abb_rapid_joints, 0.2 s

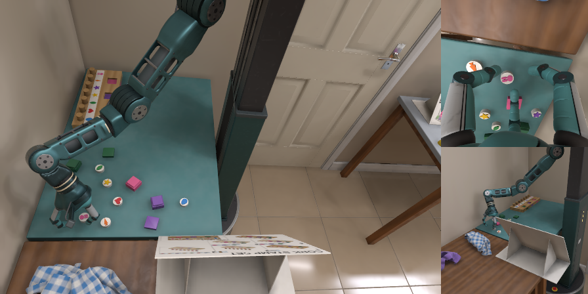R joints -42 40 48 35 -100 61, 407 386 43, 9 10 -99, 94 -33 6, 55, tips 0 -36 152, 31 18 152, -31 18 153. Torso joints 709. Base. Camera 129 788 919, -16 -62 -77, -99 5 16
MoveAbsJ [-42.4,39.6,47.9,35.4,-99.6,61.1], vmax, fine, tool0;
g_MoveTo 55.4;
Set_thumb [0.0,-36.2,152.5];
Set_index [31.3,18.1,152.1];
Set_middle [-30.9,17.8,152.9];
Set_torso [708.8];
Set_base [0.0,0.0,0.0];

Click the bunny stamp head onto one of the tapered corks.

MoveAbsJ [-41.6,36.5,52.5,39.2,-94.4,79.1], vmax, fine, tool0;
g_MoveTo 55.0;
Set_thumb [0.0,-35.4,152.7];
Set_index [30.6,17.3,152.0];
Set_middle [-30.8,17.8,152.9];
Set_base [-0.1,0.0,0.0];
